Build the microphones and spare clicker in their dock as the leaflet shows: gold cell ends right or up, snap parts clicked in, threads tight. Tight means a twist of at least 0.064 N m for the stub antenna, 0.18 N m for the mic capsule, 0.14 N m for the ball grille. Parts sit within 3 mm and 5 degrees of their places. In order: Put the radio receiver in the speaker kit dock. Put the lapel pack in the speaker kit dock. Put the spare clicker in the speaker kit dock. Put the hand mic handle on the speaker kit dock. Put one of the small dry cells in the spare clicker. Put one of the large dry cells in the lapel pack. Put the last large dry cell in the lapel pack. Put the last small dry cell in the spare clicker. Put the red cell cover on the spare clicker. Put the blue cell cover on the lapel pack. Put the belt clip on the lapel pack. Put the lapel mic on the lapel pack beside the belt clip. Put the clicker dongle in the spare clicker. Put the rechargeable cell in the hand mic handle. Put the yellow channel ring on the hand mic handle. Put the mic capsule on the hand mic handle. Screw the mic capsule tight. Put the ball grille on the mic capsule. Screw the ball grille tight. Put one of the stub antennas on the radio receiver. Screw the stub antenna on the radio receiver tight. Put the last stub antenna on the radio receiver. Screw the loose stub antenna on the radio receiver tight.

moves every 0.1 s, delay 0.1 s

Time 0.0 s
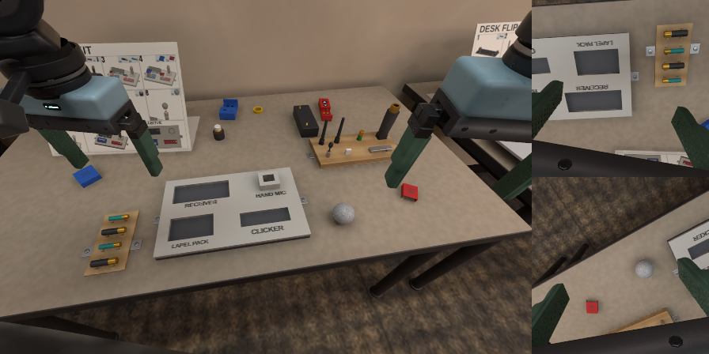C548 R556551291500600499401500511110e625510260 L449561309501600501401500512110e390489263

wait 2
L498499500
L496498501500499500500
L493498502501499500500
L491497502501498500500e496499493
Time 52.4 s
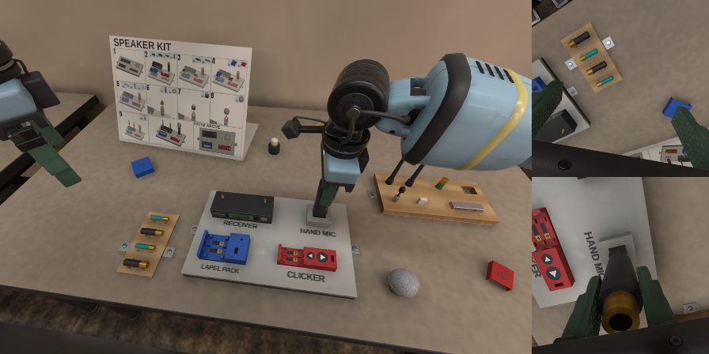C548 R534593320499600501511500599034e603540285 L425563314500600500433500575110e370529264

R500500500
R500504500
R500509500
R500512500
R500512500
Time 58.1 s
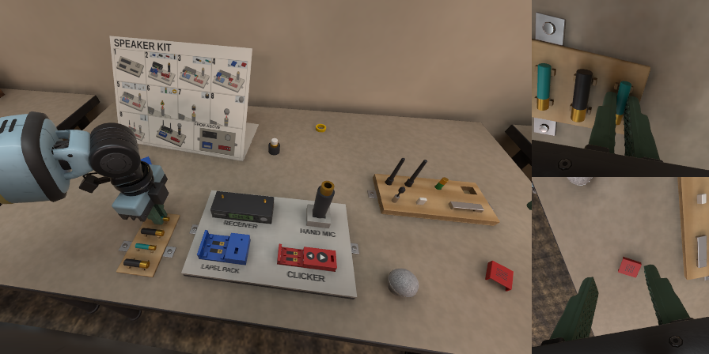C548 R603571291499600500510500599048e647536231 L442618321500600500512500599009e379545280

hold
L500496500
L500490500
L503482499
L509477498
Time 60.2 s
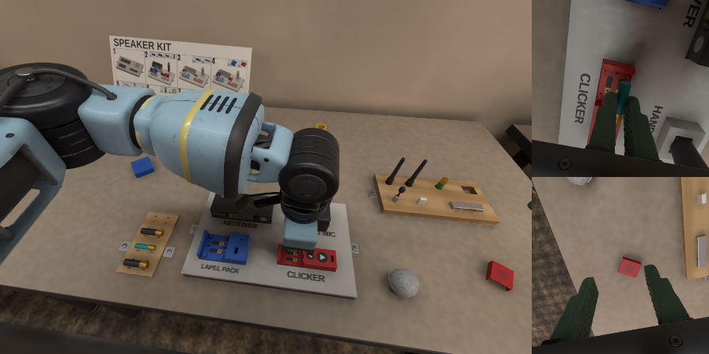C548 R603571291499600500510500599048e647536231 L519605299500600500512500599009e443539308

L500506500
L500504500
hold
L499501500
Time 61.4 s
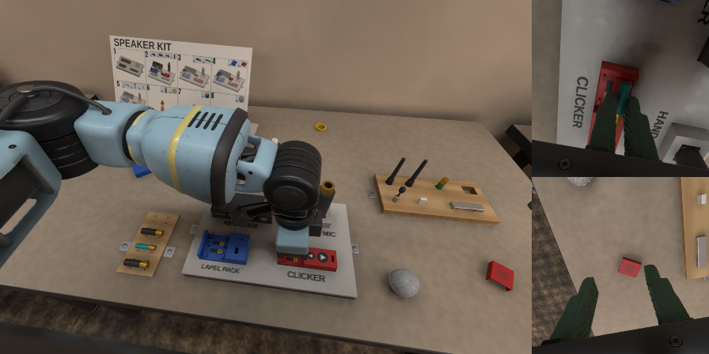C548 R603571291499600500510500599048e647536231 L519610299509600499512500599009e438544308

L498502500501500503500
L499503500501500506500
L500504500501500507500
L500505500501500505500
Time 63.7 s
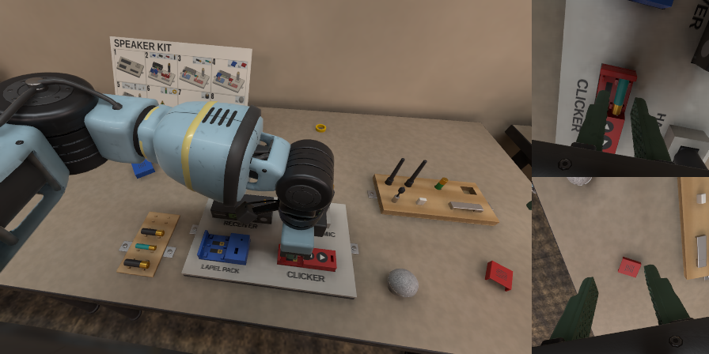C548 R603571291499600500510500599048e647536231 L517606299501600501512499599028e441540308

L466476499500500500500
L452484498e452487494
L441492497
L436499496
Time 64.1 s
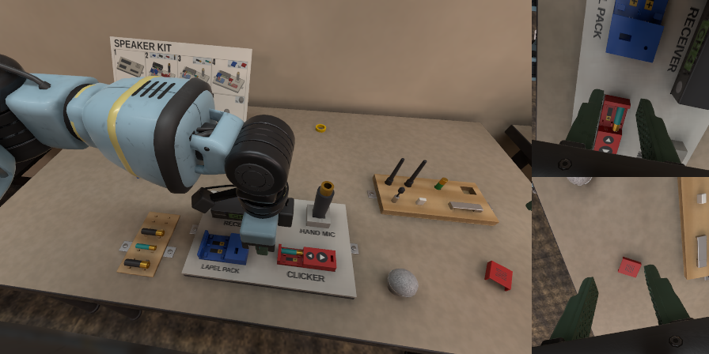C548 R603572291499600500510500599048e647536231 L498599298501600501512499599034e420535305

L434503496
L434506496
L434508496e436504462
L434511497e439505455
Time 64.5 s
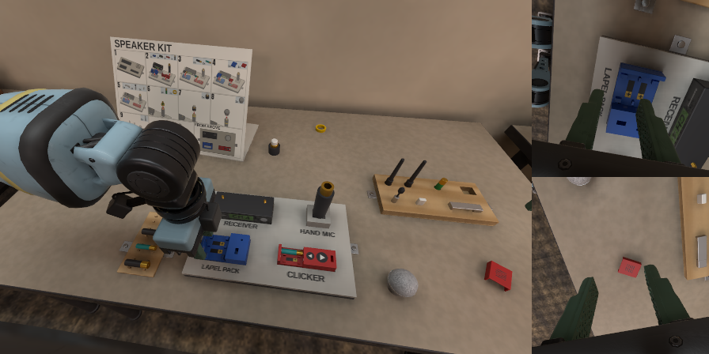C548 R603572291499600500510500599048e647536231 L469601296501600501512499599034e392537291

L437513497e447509451
L443515496e456511451
L452513497e465508455
L466510498e479505468
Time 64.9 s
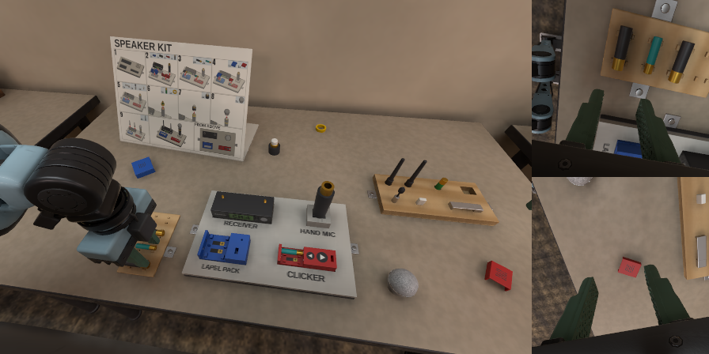C548 R603571291499600500510500599048e647536231 L444606295501600501512499599034e371541270

L479507499
L490504500500499501500
L497501500
L500500500500500501500
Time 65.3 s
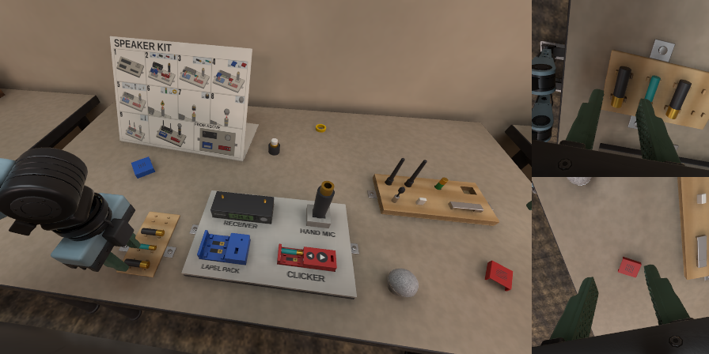C548 R603571291499600500510500599048e647536231 L439608294500600500512499599034e368542264

hold
L500501500
L500506500
L500512501
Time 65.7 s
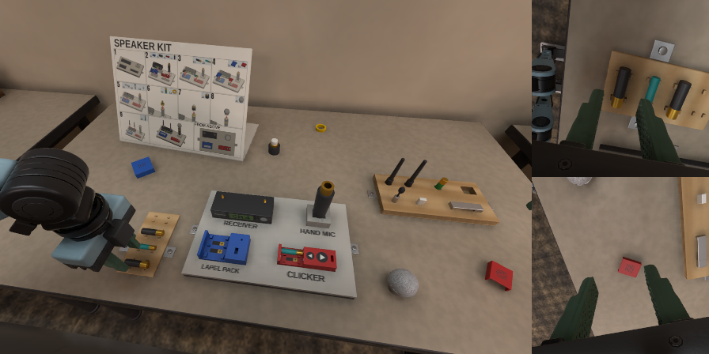C548 R603571291499600500510500599048e647536231 L439609294500600501512500599034e368542264

L500517501
L500519500
L500516499
L500511500
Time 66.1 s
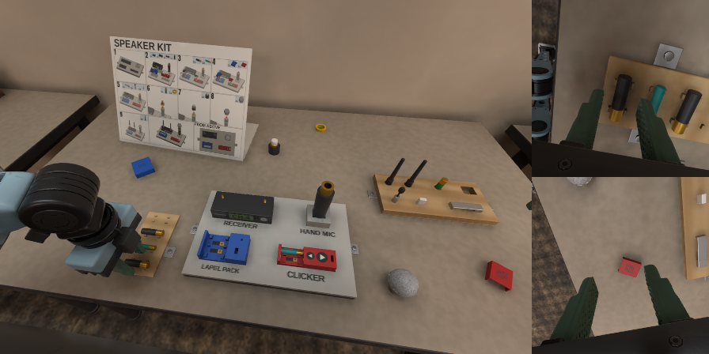C548 R603571291499600500510500599048e647536231 L439617294500600500512500599034e369544266

L500506500
hold
hold
L500500500500500500466
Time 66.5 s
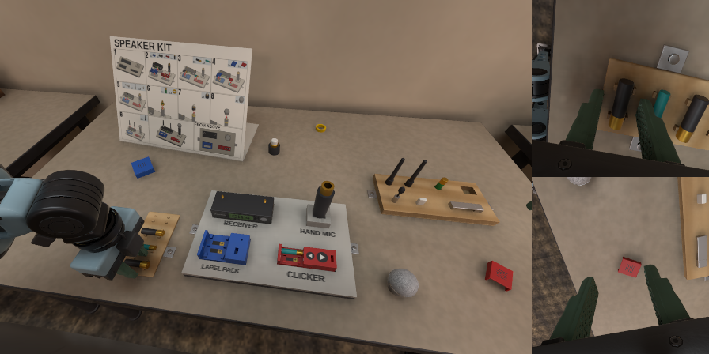C548 R603571291499600500510500599048e647536231 L439618294500600500512500599034e369545266

hold
hold
hold
hold
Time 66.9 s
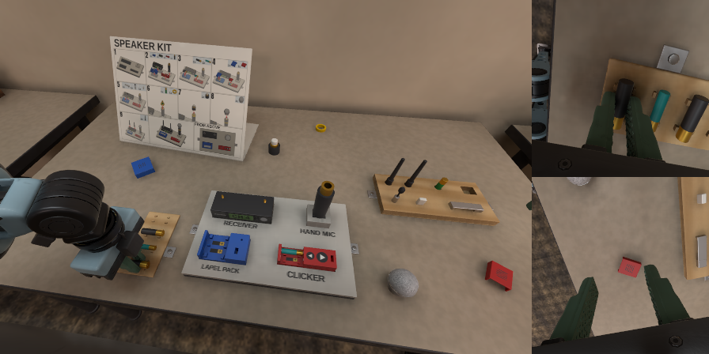C548 R603571291499600500510500599048e647536231 L439618294500600500512500599012e369545266

hold
L500496500
L501491501
L503486501
L507481501
L517478502
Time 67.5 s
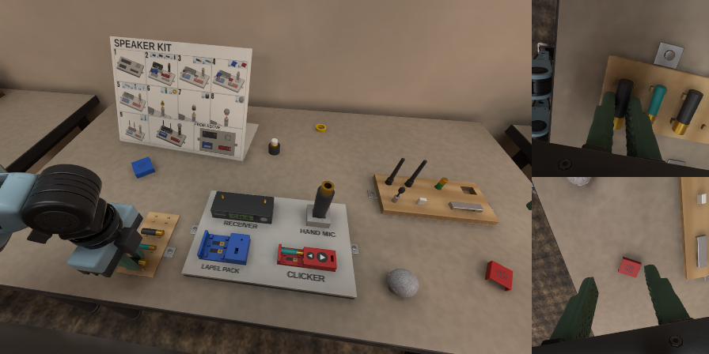C548 R603571291499600500510500599048e647536231 L440614294500600500512500599012e369543266

L529477504e518487528
L542481506
L551486507
L555493507
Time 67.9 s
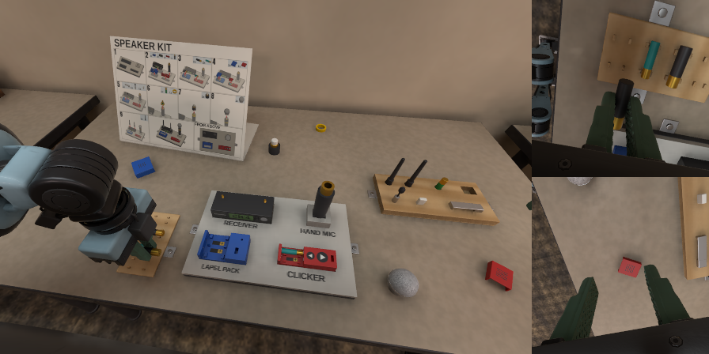C548 R603571291499600500510500599048e647536231 L454605297499600500512500599012e382539283

L554499507
L545504506e542499530
L533507505
L519508503
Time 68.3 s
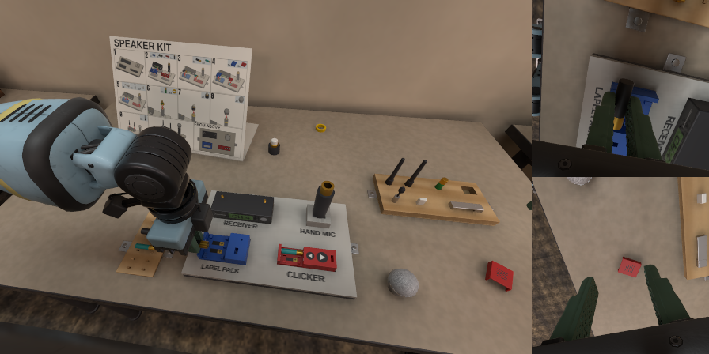C548 R603571291499600500510500599048e647536231 L475604299499600500512500599012e400539297

L509507501
L503504501
hold
hold
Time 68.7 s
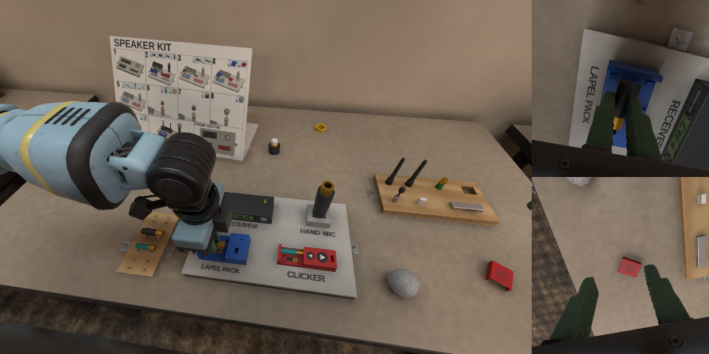C548 R603571291499600500510500599048e647536231 L479607300500600500512500599012e403540298

hold
L501501499499500495500
L501503499499500491500
L500505500500500493500
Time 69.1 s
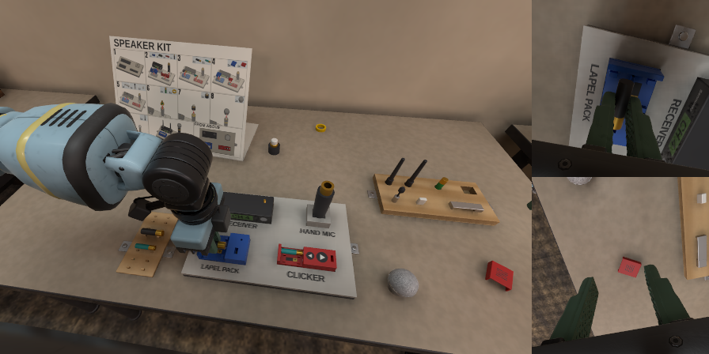C548 R603571291499600500510500599048e647536231 L479608300506600500512500599012e399541296

L500505500500500497500
L500504500
L498503501500500501500
L498502500500500504500
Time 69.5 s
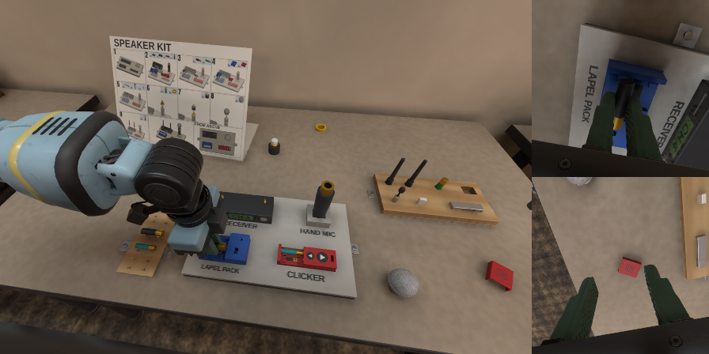C548 R603571291499600500510500599048e647536231 L479609300509600500512499599012e398543295

L499503500501500506500
L500504500501500506500
L500505500501500504500
L501507500500500502500
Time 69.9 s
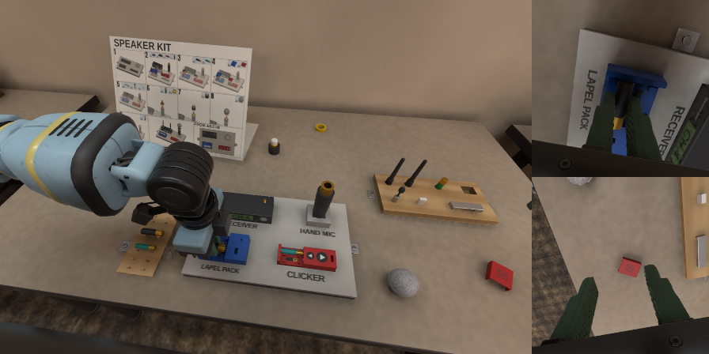C548 R603571291499600500510500599048e647536231 L479611300501600501512499599012e402543298

L500508500
L500508500
L500509500
L500508500
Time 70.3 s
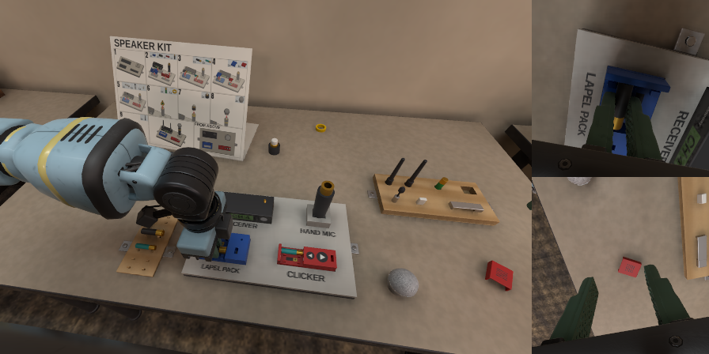C548 R603571291499600500510500599048e647536231 L479614300500600500512500599012e403544298

hold
hold
L500503500
L500501500500500500514
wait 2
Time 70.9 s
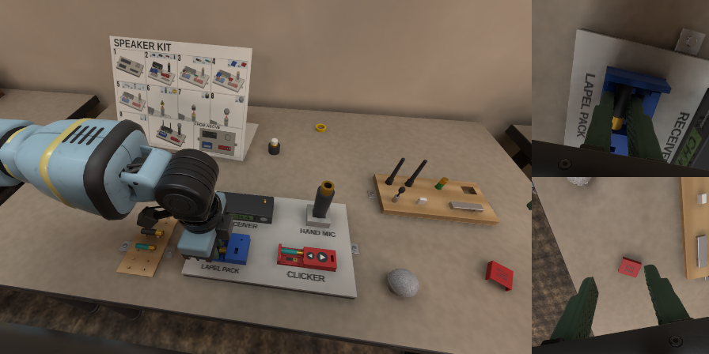C548 R603571291499600500510500599048e647536231 L479614300500600501512499599027e403544298

hold
hold
hold
L500494500
L499489500
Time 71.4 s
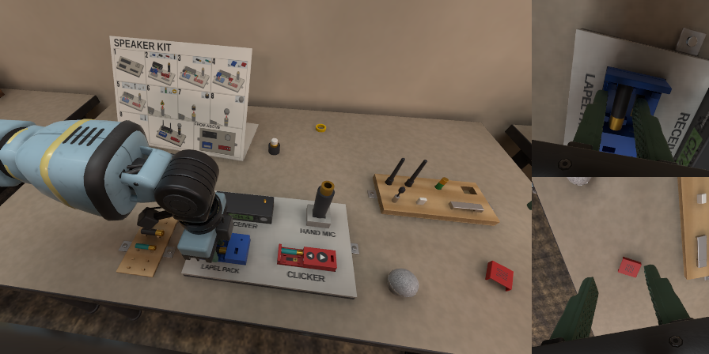C548 R603571291499600500510500599048e647536231 L479613300500600500512500599026e403544298

L493483502e492487496
L486480505500500500503
L473481509
L461486512
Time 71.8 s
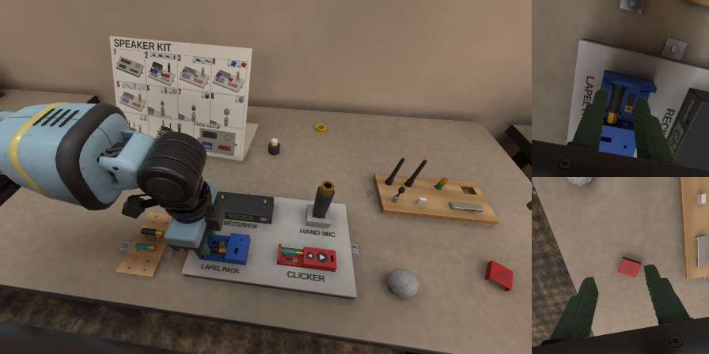C548 R603571291499600500510500599048e647536231 L472605302500600501512499599029e396539294

L450494516
L445502518e459500465
L448507517
L457508514
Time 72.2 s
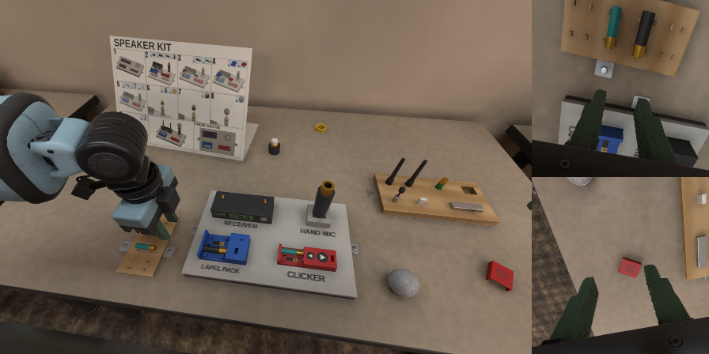C548 R603571291499600500510500599048e647536231 L450604309501600501512499599029e379539280

L469508510
L481506506
L491503503
hold
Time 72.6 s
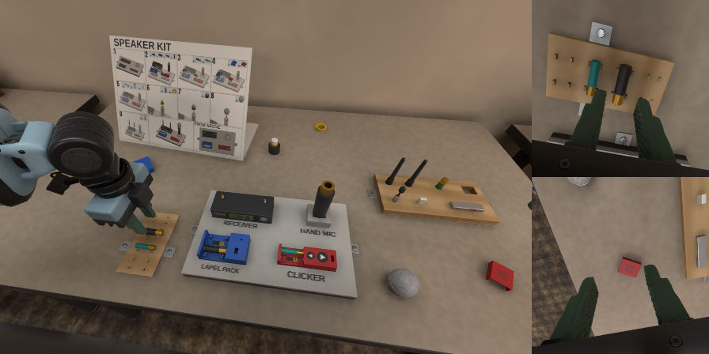C548 R603571291499600500510500599048e647536231 L441607312500600500512499599029e374541274

hold
hold
L500506500
L500513500
L500518500
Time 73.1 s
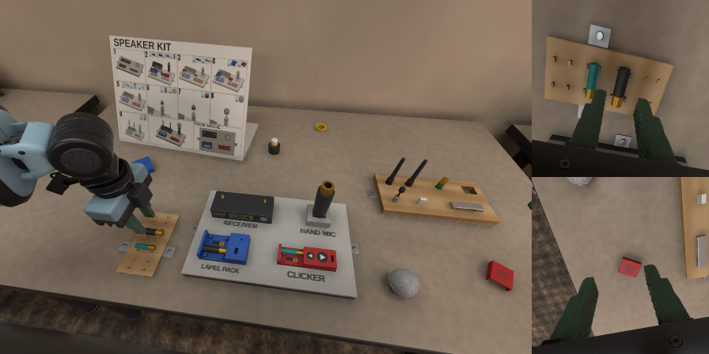C548 R603571291499600500510500599048e647536231 L441609312500600501512499599029e374542274

L501519500
L501516500
L500512500
hold
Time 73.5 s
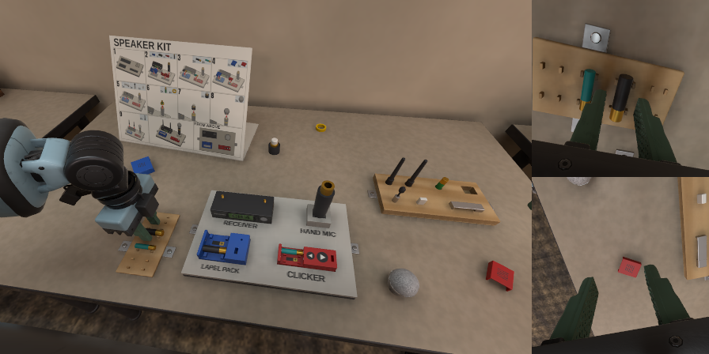C548 R603571291499600500510500599048e647536231 L441616312500600500512500599029e375544275

hold
L500500500500500500471
hold
hold
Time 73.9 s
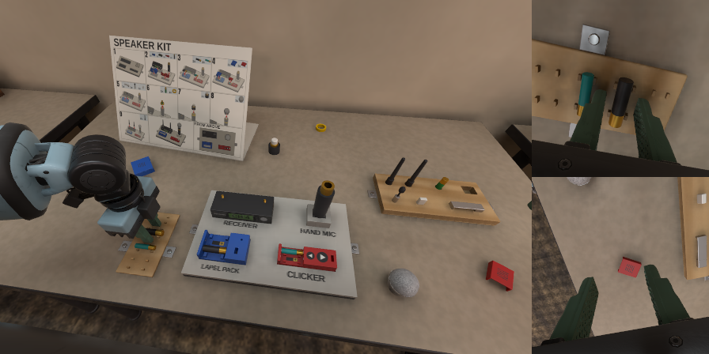C548 R603571291499600500510500599048e647536231 L441617312500600501512499599018e375544275

hold
hold
hold
L500496500e500495500
L501492500
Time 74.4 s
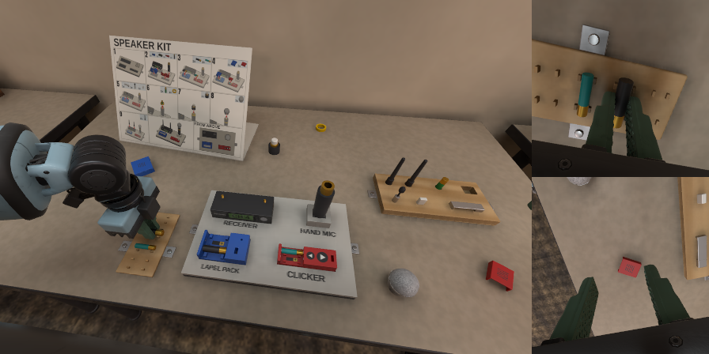C548 R603571291499600500510500599048e647536231 L441617312500600500512500599012e375544275

L503486499
L506481498498500501500
L516477497495500501500
L527477495492500501500
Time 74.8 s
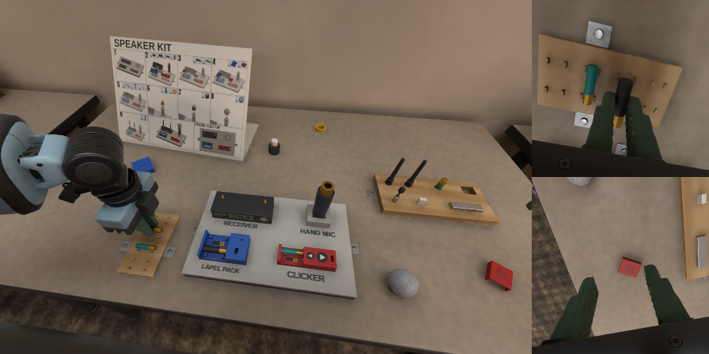C548 R603571291499600500510500599048e647536231 L443611312499600499512501599012e377541277

L540481492489500501500e531491532
L550486490487500501500e543492538
L554492489486500502500e549497538
L552498489486500501500e550503533
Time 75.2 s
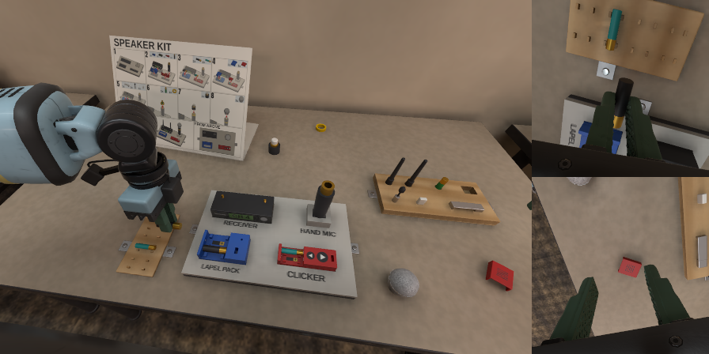C548 R603571291499600500510500599048e647536231 L461603308498598482512518598012e394539293

L543505490488499501500e541508524
L531507494491499501500e531508516
L518508496495500500500
L509507498
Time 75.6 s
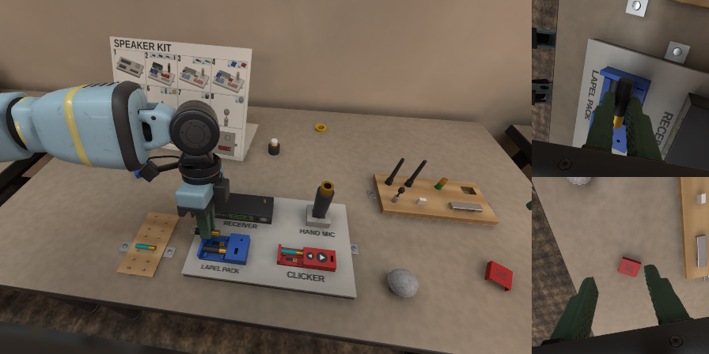C548 R603571291499600500510500599048e647536231 L478605304496594466511535593012e408541301

L503503500
L500502500
L500501500499500500500
hold
